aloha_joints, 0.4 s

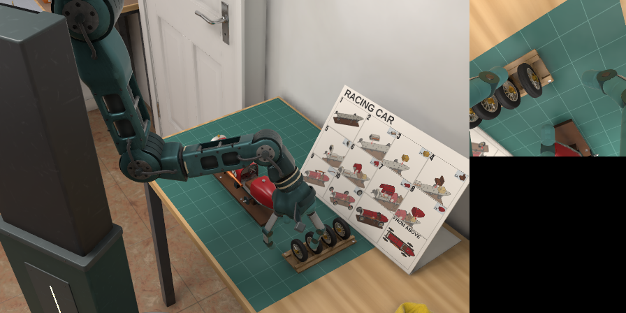R joints 64 3 101 -17 -68 -154, 218 -351 96, 0 2 -100, -1 100 2, 89, tips 0 -58 153, 44 25 153, -43 25 153. Torso joints 785. Base. Camera -577 -641 997, 69 37 -62, 47 -88 -2
[1.122, 0.054, 1.756, -0.288, -1.194, -2.684, 0.60, 0.000, -0.058, 0.153, 0.044, 0.025, 0.153, -0.043, 0.025, 0.153, 0.785, 0.000, 0.000, 0.000]

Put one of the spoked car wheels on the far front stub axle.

[1.138, 0.065, 1.671, -0.303, -1.099, -2.665, 0.50, 0.000, -0.050, 0.152, 0.038, 0.022, 0.152, -0.038, 0.021, 0.152, 0.785, 0.000, 0.000, 0.000]
